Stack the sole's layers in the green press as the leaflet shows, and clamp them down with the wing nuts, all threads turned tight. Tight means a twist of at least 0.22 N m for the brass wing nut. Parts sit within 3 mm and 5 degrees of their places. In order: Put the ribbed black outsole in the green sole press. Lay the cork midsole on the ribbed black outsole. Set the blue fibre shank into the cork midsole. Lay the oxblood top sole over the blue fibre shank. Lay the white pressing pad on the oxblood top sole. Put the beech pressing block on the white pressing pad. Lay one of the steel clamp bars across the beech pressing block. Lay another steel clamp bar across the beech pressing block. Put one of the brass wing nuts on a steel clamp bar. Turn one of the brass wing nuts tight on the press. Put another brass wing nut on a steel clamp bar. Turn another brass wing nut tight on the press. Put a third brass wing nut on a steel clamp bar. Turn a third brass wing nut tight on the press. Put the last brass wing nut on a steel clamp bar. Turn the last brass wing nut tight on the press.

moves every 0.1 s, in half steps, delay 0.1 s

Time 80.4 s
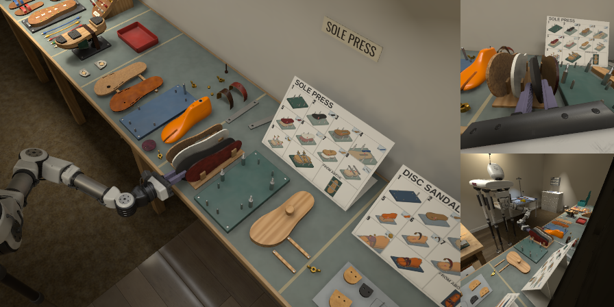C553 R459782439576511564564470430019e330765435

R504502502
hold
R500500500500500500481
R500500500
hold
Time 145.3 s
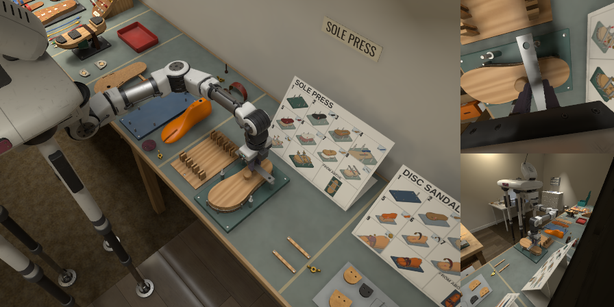C553 R521775438500600500574500567023e455726500

R517510514
R511512509498500498500
R504516502
R502520502
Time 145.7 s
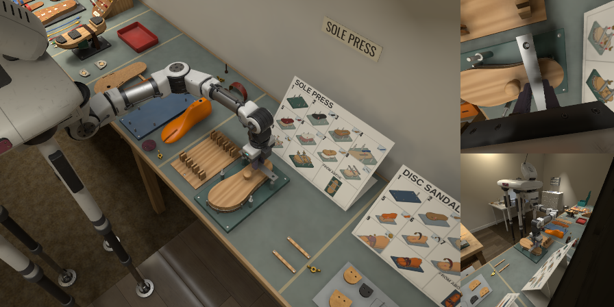C553 R524778441502600498573500568023e454728501

R500524500
R500528500
R500526500
R500516500
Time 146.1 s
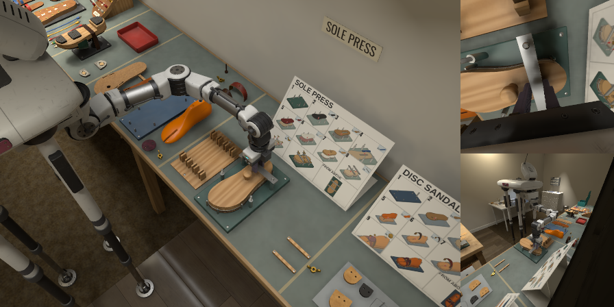C553 R524783441502600498573500568023e454731501

R500506500
hold
hold
hold
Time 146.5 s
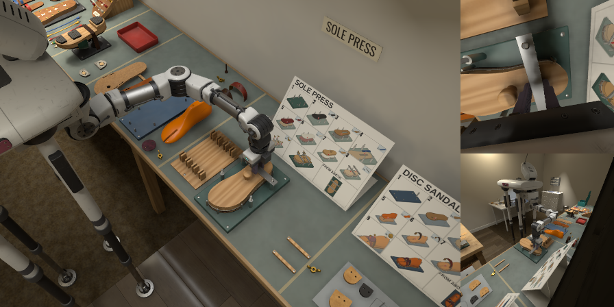C553 R524785441501600498573500568023e454732501

R500502500500500498512
hold
hold
hold
hold
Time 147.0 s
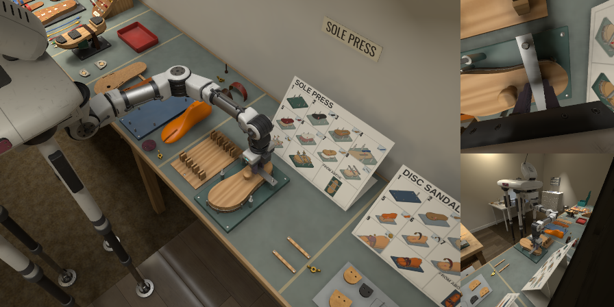C553 R524785441502600499573499568023e454732501

R500502500498500500500
R500498500
R500486500e500484502
R500466504502502500508
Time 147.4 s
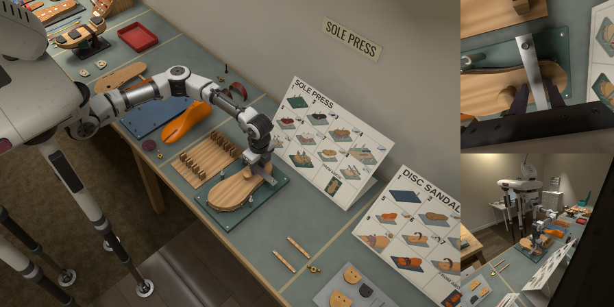C553 R524785441502600498573500568035e454732501

R496442518506514503500
R492428537511530507500
R480448578521548510500
R473476614529562509500e470462541
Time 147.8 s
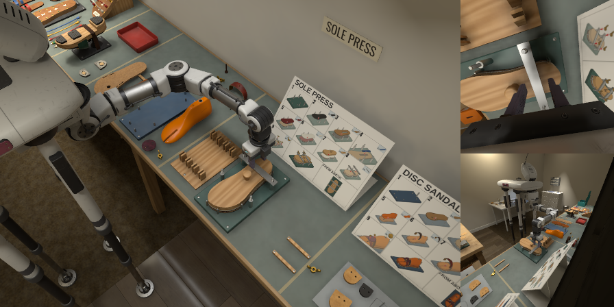C553 R523775444500600502580499560043e454725501

R479494635532570505500e458468556
R496496638532572503500e454468554
R519498637534572497500e455476550
R536498638535572493500e455478546
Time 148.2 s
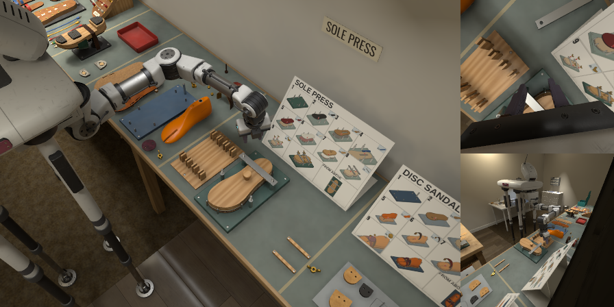C553 R519771469502598522598494518043e446719511

R551496636535572491500e453478544
R555496632537572492500e454478540
R554506620537570490500
R550518603537568490500
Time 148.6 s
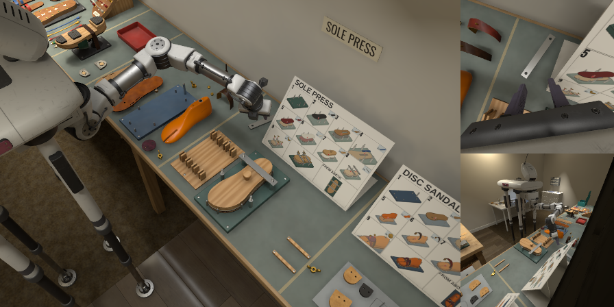C553 R528771496522589539594491467043e437714519

R540540578533564487500
R533556554530562485500
R521572526522556484500e456536536
R513576507518550484500e461538530
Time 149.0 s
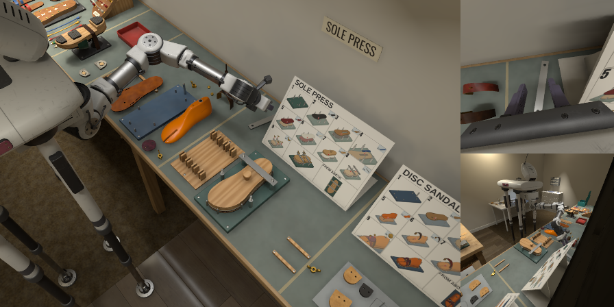C553 R536778514548576544569498428043e428718527

R508562497511536487500
R505542494507522491500
R502520496502510496500
R500508498500504498500
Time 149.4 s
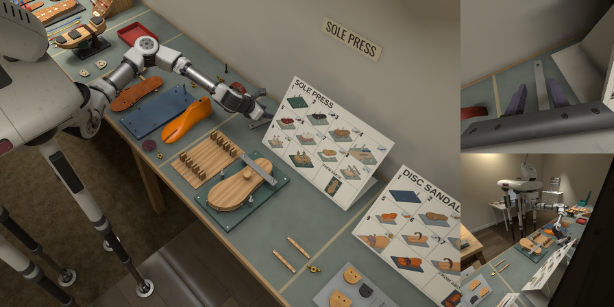C553 R538790515565567535548500412043e422724532

R500500500
hold
hold
R504524498
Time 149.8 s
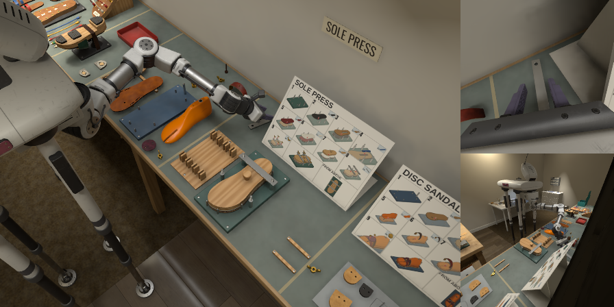C553 R538791515566567534546500411043e421725532

R506544499
R506546497
R502526498
R500510500
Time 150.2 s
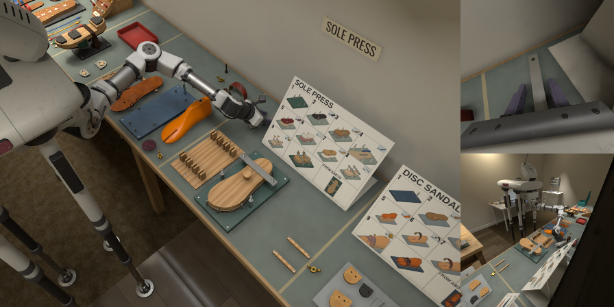C553 R539798514566567534546500411043e423729531

hold
hold
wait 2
R500500500500502500460
R500500500500502500460
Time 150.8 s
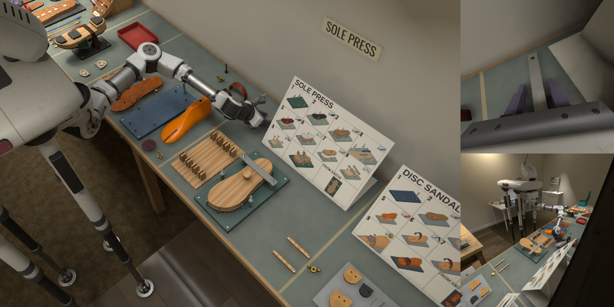C553 R539799514566567534546500411043e423730531

R500500500500500500460
hold
R500500500500500500472
hold
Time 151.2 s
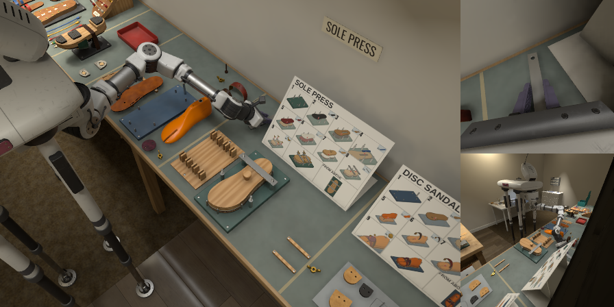C553 R539799514566567534546500411023e423730531

R496492498
R489474491
R472454475
R448440453
R430432435
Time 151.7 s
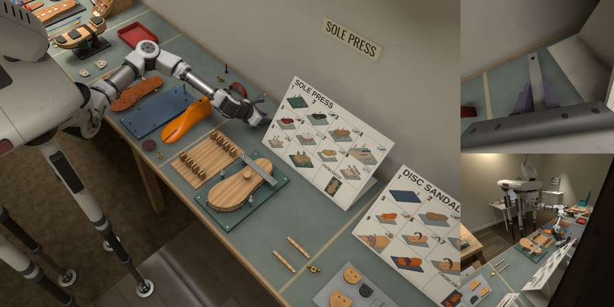C553 R537795512566567534546500411023e421728532

R421432428e473448509
R419432424e480448504
R417432423e480446502
R419434422500502500500
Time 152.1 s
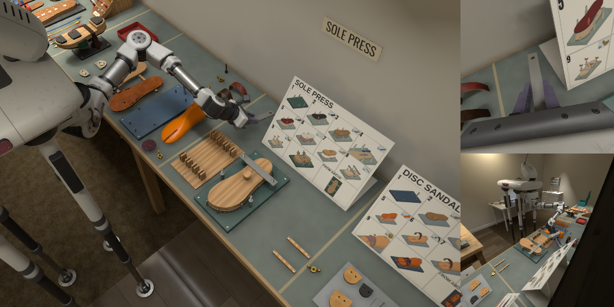C553 R522781498566567534546500411023e416718534

R426438420500506500500
R436446415500516500500
R451458407500528500500
R468470398500542500500
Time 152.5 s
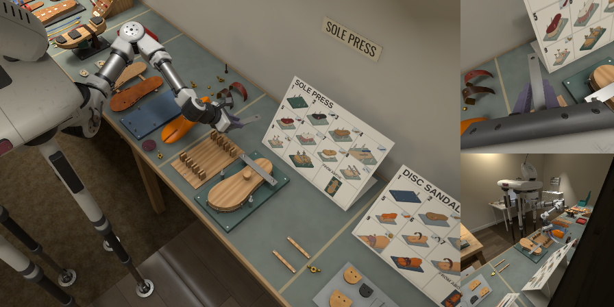C553 R507769482568567531541500409023e413709534

R483482390500556500500
R492492383500566500500
R496496379500572500500
R498498375500574500500
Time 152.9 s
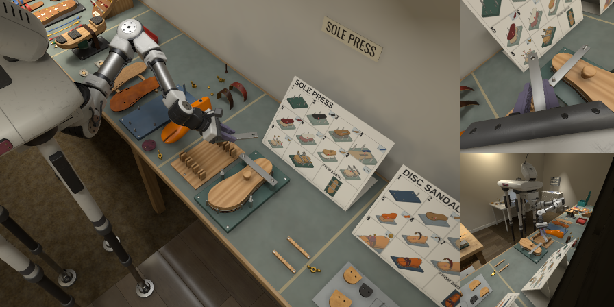C553 R503765461574567506507500400023e413707533

R498498377500574500500
R496500377500574500500
R494502381500574500500
R494510395498566500500
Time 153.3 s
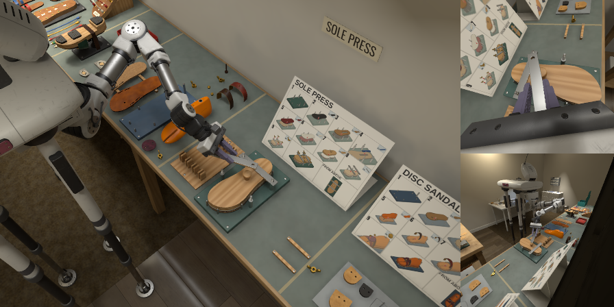C553 R502765436567567469458501409023e418706531

R496524419498552500500
R497534449498534500500
R498534476
R499524494
